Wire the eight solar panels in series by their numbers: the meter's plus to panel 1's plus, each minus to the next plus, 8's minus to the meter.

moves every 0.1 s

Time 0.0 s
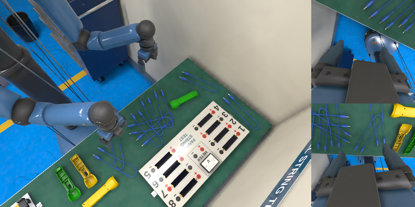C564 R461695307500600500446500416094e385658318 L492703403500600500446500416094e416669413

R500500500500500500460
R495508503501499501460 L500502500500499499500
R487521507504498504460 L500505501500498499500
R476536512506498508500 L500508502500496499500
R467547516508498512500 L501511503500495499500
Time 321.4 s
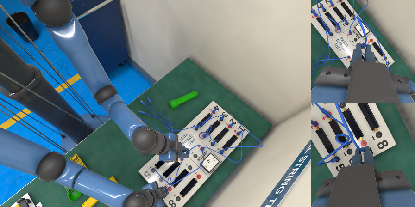C564 R513733256545587520539501408011e411675274 L531693288566575496494501400013e448682348

R515512507
R509507505
R505503503
hold
R500500500
hold
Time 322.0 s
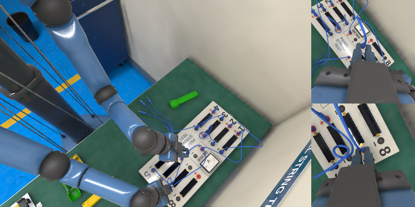C564 R516737258546587520539501408011e416671274 L531693288566575496493501400013e448682348

hold
R499503499
R499506498500500499500
R500507499
R500506500
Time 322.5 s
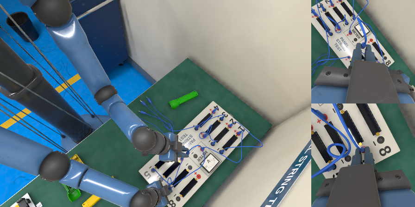C564 R516739258546586520539500408011e416671273 L531693288566575496493501400013e448682348

R500506500
R499507500
hold
hold
R500502500499500501500
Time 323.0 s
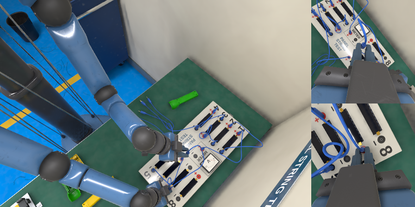C564 R516741258547586520539500408011e416670273 L531693289566575496493501400013e448682348

hold
hold
R500505500
R499510500
R500511501500500501500
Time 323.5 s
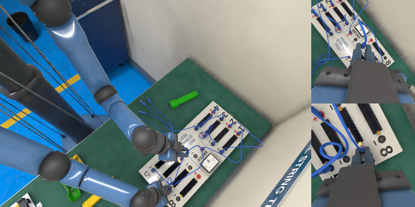C564 R516743258547586520539500408011e417670273 L531692289566575496493501400013e448682348

R500511501
R499509501
hold
R498510500
R499510499
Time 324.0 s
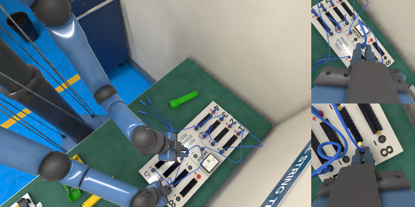C564 R516743258547586520539500408011e418669273 L531692289566575496493501400013e448682348

R499510500
R499509500 L502501499
R500505500
R500500500500501501500
R500499500
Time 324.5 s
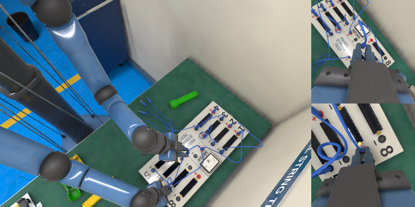C564 R516743258546586520539500408011e417670273 L531693289566575496493501400013e448683348

R500499500500500500500
hold
R500499500
hold
R500499500500500500516
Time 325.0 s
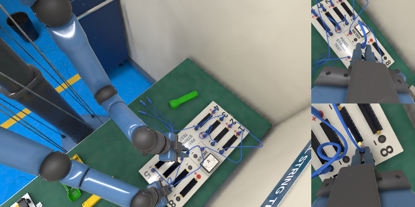C564 R516743258546586520539500408011e417670273 L531693288566575496493501400013e448682348

hold
hold
hold
hold
hold
R499499500
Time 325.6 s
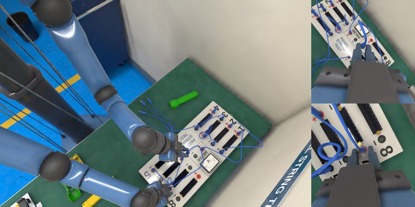C564 R516743257546586520539500408027e417670273 L531693289566575496493501400013e448682348

R495491498
R490480495
R483467493
R477457490 L499499499
R475452487 L497497496499499499500
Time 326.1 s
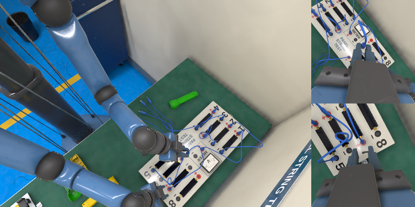C564 R511732255547586519539500408027e408677274 L531693288566575496493501400013e448682348

R476452485 L493495490497497498500
R482455482501501500500 L484495478496495497500
R489460480501501501500 L476498467495493496500
R494465477501501501500 L468507461495492497500
R497468476501501501500 L463519461496492500500
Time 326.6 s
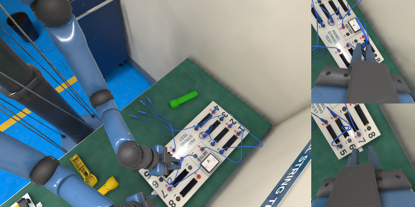C564 R501706244547586519537501407027e406677269 L521693275570572498504493400013e444680341

R498471478500502500500 L462533467499493502500
R498473480500502500500 L463543474502495503500
R498475482 L467548483503497503500
R498478484500501500500 L473549490504498503500
R498484489 L483546498504499503500
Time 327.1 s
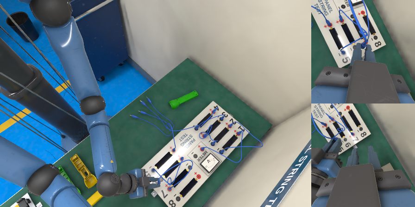C564 R499691233547586518535501406027e410671262 L502716262567574507514498401013e437678334

R499489492499501500500 L494539504503500502500
L506532509
R500498500 L513526512
L513520512
L510516509
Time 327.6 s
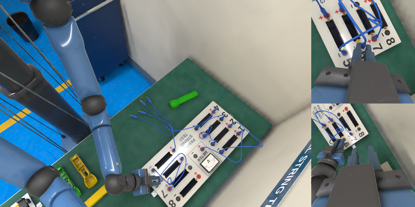C564 R499688231547587517534500406027e410670261 L505733267565575510514501401013e438679335

R500500500 L506509505
L503504502
L501501501
hold
hold
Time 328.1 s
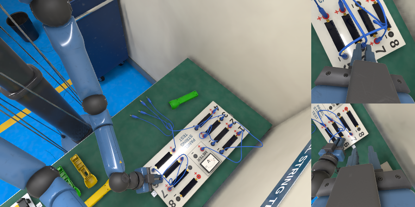C564 R499688231547587517534500406027e410670261 L506736268565575509514500401013e439679336

hold
hold
L499503500499500499500
L499507500
L499508500499500499500
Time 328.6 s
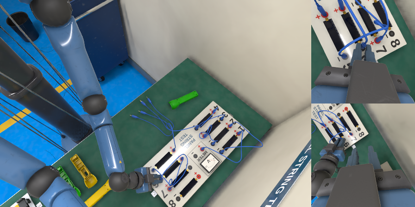C564 R499688231547587517534500406027e410670261 L506738268566575509514499401013e439679336

L500507500
L500507500
L500506500
L500504500
L500504500500500501500
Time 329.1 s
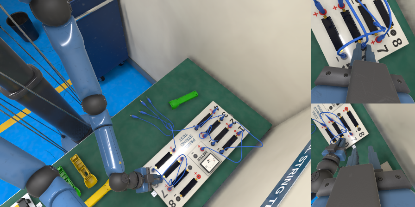C564 R499688231547587517534500406027e410670261 L506740268567574508514499401013e439679336

hold
hold
hold
L500506500
L500510501
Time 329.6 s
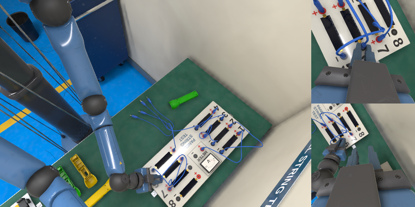C564 R499688231547587517534500406027e410670261 L506741268567574509514499401013e439678335

L500511501499500502500
L500512501
L499512502
hold
L499509501
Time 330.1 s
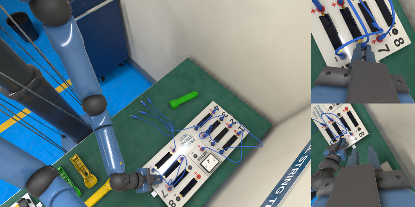C564 R499688231547587517534500406027e410670261 L506743268567574508514498401013e439678335

L499509500
hold
L500508501
L500504501501501502500
L500500501501501501500
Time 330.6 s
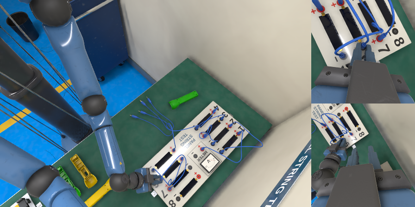C564 R499688231547587517534500406027e410670261 L506743268567574508514499401013e439678335

L500499501
L500499501500500500500
hold
L500499500
hold
L500499500500500500515
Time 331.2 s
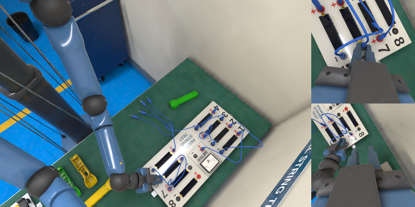C564 R499688231547587517534500406027e410670261 L506743268567574508514499401013e439678335

hold
hold
hold
hold
hold
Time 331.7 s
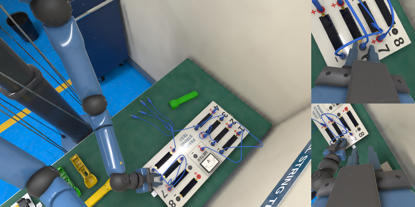C564 R499688231547587517534500406027e410670261 L506742268567574508514499401028e439678335

R500500500500500500503 L498499500500500500507
L492491499
L485481498
L483467497
L484454498
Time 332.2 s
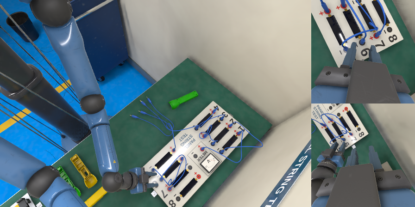C564 R499689231547587517534500406030e410670261 L500731267567574508514498401035e436681338

L489442498
L495437500501499500500
R499501502 L500438505
R496503504 L502443513502499499500
R491506508500499499500 L503457530506497499500
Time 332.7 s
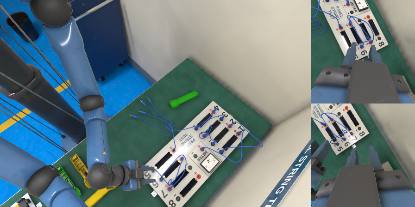C564 R498689232547586517534500406030e410671262 L498699271567574510515500401035e435680337

R485509513500498499500 L504472546509496499500
R480513518500498499500 L505487560512497499500
R478514521500498498500 L506498568514498499500
R477515521500497498500 L507506570517499501500
R477515520 L508512570519500503500
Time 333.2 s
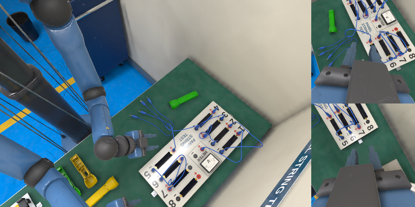C564 R486697242549585519538499408030e399681269 L502696305566569530517525405035e434688352

R476515520500498499500 L509518569520501506500
R476514520500498498500 L510521568520501508500
R476514520 L510524566519501511500
R476514521501499499500 L509526565518501514500
R475514521501498499500 L509528564517500517500
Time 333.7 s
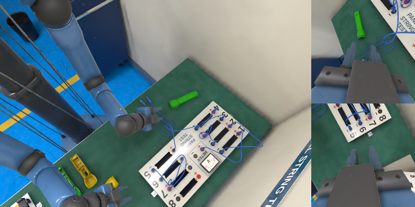C564 R473705254551584521540498409030e384689279 L507709341553567552506559419035e430693370

R476513520 L509529561514499518500
R480510516500499500500 L508526551511499515500
R486508512500499500500 L505520537507500511500
R492504506 L503511520504500506500
R497501502
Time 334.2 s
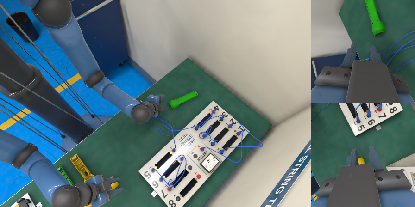C564 R465709260551583522542498409030e373693286 L510719361539568562493570429035e428694376

R500500500 L500500500
hold
hold
hold
R500498500 L500498500
R500492500e501492500 L500492500e500492500
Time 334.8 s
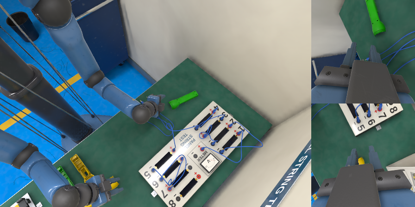C564 R465709260551583522542498409030e373693286 L510719361539568563493570429035e428694376

R500483500e500483500 L500483500e500483500
R500477500e501478499 L500477500e500479500
R499475500e502479499 L499475500e501479499
R499477500e501480499 L499477500e501480500
R500480500e500480500 L500480500e500480500
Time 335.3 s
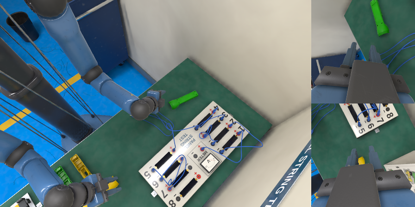C564 R465697260551583522542498409030e374682285 L510707361539568563493570429035e428683376

R500481500e500480500 L500481500e500480500
R500482500e500480500 L500482500e500480500
R500487500e498481501 L500486500e499480501
R500494501
hold
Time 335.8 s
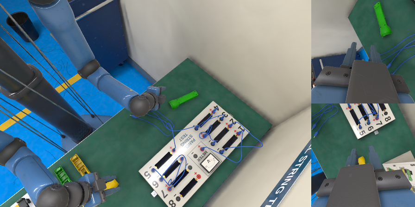C564 R465689260551583522542498409030e373672286 L510699361539568563493570429035e428673376

hold
hold
hold
R499509507501499501500 L495513506503502510500
R498519515501497502500 L490528512507504520500
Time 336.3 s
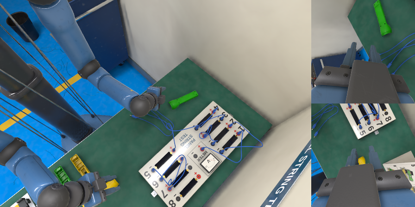C564 R465691262550584523543499410030e373673286 L509702362536569563488571430035e428674376

R498529523501496502500 L485542518509506529500
R499537529502496501500 L482551521508509537500
R498540531502495501500 L479554522505510541500
R496539531501495502500 L478552520502509542500
R495538530500495501500 L479547516498507541500
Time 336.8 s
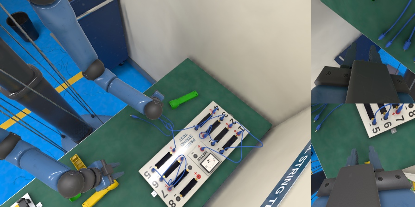C564 R464711277545585529550503414030e366674292 L499729373497571570433551445035e435673374

R495536528500496500500 L480540512495505539500
R494529523499497499500 L484530507493503533500
R495521518499498498500 L489521503492501525500
R497512511499499498500 L494512501494500515500
R498505505 L497505500497499507500
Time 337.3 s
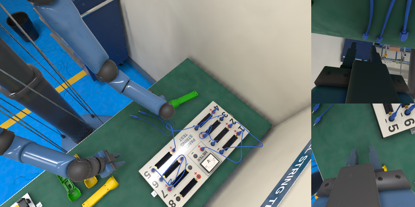C564 R462725288545584530555501416030e359674295 L492744376461567563415502447035e450669369

R499502502500500499500
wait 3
R500499500
hold
R500499500
hold
hold
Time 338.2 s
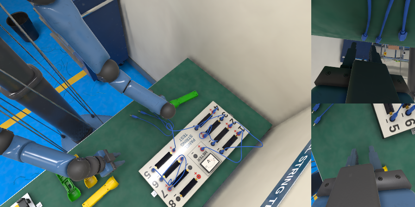C564 R462725289545584530555500416030e359674295 L491745376460567562416500446035e451668369

hold
L500509501500500500493
L500518501
L500515500
L500508500
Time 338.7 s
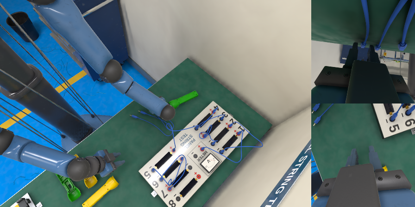C564 R462725289545584530555500416030e359674295 L491750376460567563416500446028e454666368

L500504500
hold
hold
L500500500500500500473
hold
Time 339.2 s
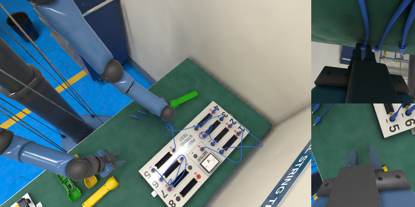C564 R462725289545584530555500416030e359674295 L491751377460567563416500446013e455666367

hold
hold
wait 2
L501496499497500498500
L502491498494500496500
L502485496490499494500
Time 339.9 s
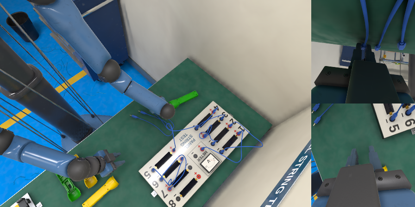C564 R462725289545584530555500416030e359674295 L492749376462571559416500446013e451668370

R499499500 L504480491485498491500
L507476485480497488500
L510472479476497486500
L511466473473497485500
L512460469470498486500
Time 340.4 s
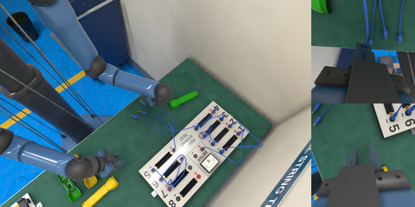C564 R462725289545584530555500416030e359674295 L496735366479595524418497443013e433673379

L511455467469499487500
L510451466469501489500
L508450466470503490500
L506449467471505491500
L503449468473507492500
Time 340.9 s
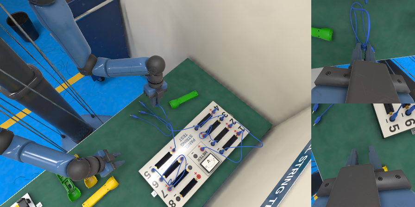C564 R462725289545584530555500416030e359674295 L501708348499595469414483451013e426674382

L500449470475509492500
L498454474479509492500
L497461478483508493500
L496467481486508494500
L496471483488508495500
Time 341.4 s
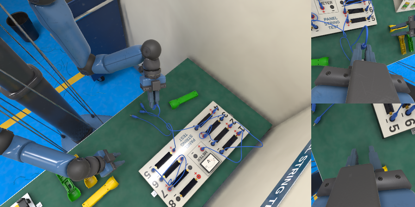C564 R462725289545584530555500416030e359674295 L499684335504577437406482473013e426674382

L495472484489508495500
L493472485490508495500
L492473486490507494500
L492473486490507494500
L492473485490507495500
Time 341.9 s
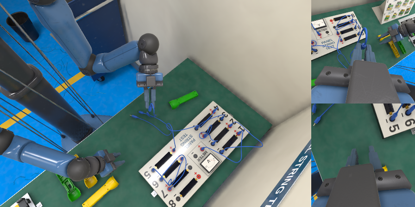C564 R462725289545584530555500416030e359674295 L496671328501565424402488488013e428674382

L492474483490507495500
L491475483490507495500
L491475484489507495500
L491477487490506495500
L492481490493505496500
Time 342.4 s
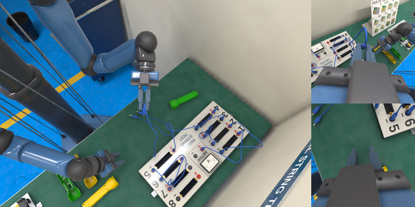C564 R462725289545584530555500416030e359674295 L491655318496548412400498504013e429674381

L494488494495504498500
L497494497
L499498499
hold
hold
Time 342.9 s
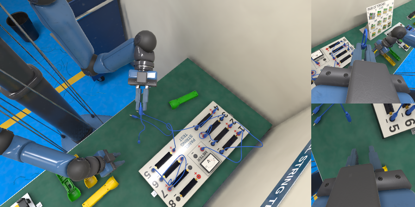C564 R462725289545584530555500416030e359674295 L489652316493544411400500507013e430674381

hold
hold
hold
hold
hold
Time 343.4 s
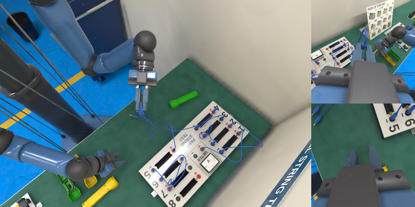C564 R462725289545584530555500416030e359674295 L489652316493544411400499507013e430674381

hold
hold
hold
hold
hold
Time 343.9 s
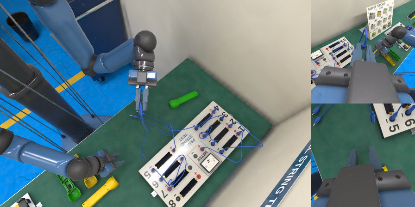C564 R462725289545584530555500416030e359674295 L489652316493544411400499507013e430674381

hold
hold
hold
hold
hold
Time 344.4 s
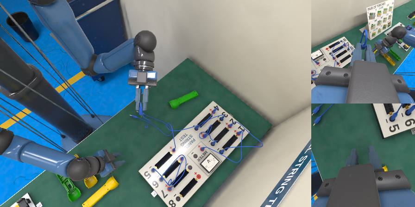C564 R462725289545584530555500416030e359674295 L489652316493544411400499507013e430674381

hold
hold
hold
hold
hold
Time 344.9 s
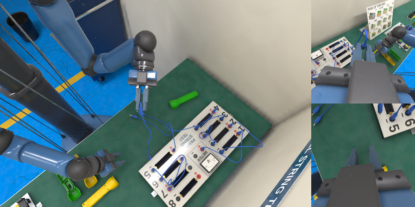C564 R462725289545584530555500416030e359674295 L489652316493544411400499507013e430674381

hold
hold
hold
hold
hold
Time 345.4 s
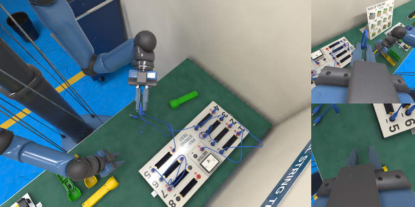C564 R462725289545584530555500416030e359674295 L489652316493544411400499507013e430674381

hold
hold
hold
hold
hold
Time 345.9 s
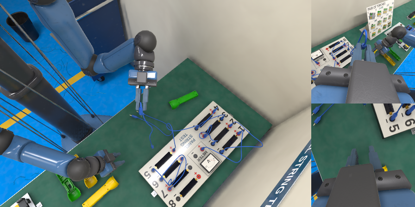C564 R462725289545584530555500416030e359674295 L489652316493544411400499507013e430674381

hold
hold
hold
hold
hold
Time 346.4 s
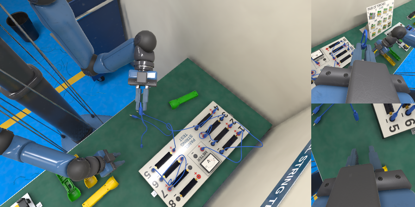C564 R462725289545584530555500416030e359674295 L489652316493544411400499507013e430674381

hold
hold
hold
hold
hold
